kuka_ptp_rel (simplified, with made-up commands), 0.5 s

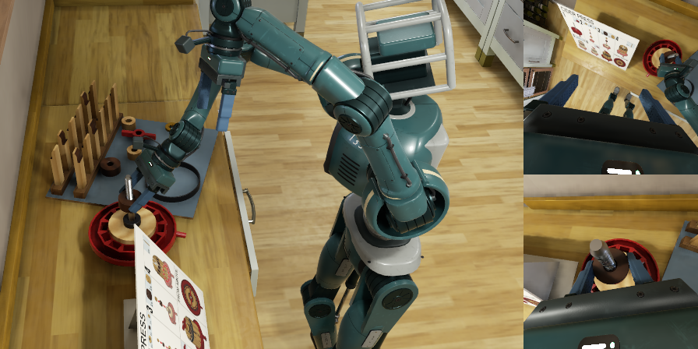R joints 106 21 -119 88 -119 41 69, 634 -39 1098, 67 24 -70, 33 -94 0, 56. L joints 153 3 -129 53 -45 111 -139, 459 126 1473, 18 29 -94, 20 -95 -26, 110. Torso joints 503. Base. Camera 591 1136 2239, -17 -72 -67, -98 17 7

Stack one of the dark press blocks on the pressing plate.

R: PTP_REL {A1 -4.72, A2 -0.87, A3 -1.18, A4 -1.36, A5 -6.84, A6 -1.65, A7 4.61}
R: GRIP(46.2)
L: PTP_REL {A1 -0.01, A2 -0.05, A3 0.00, A4 -0.13, A5 0.00, A6 0.07, A7 -0.06}
